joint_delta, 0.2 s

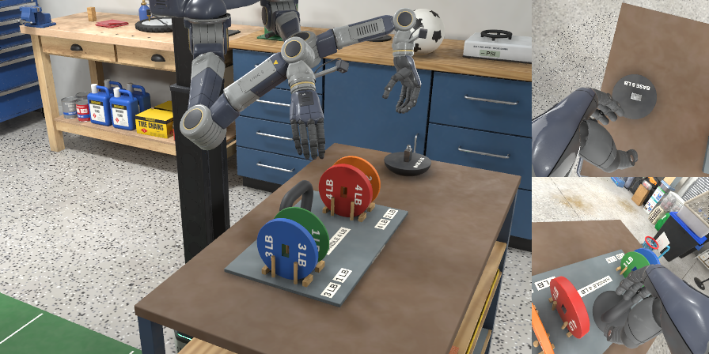R joints 57 57 -57 105 18 -110 69, 500 -384 189, 12 3 -99, 50 -86 3, 49, tips 14 15 125, 21 79 126, 4 78 125, -12 80 122, -27 82 109. L joints -45 81 72 75 -58 -104 26, 550 42 191, -28 -66 -70, -62 -43 66, 55, tips 15 -12 125, 21 -82 125, 4 -82 125, -12 -83 122, -28 -85 109. Torso joints 621. Base. Camera 1057 -1612 729, -45 79 -41, 87 49 -2

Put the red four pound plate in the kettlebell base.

R432515508438464470588499t500500500i500500500m500501501r500500500l500500500 L552512550455502501546500t500500500i500500499m500500500r500500500l500500500 B500500500
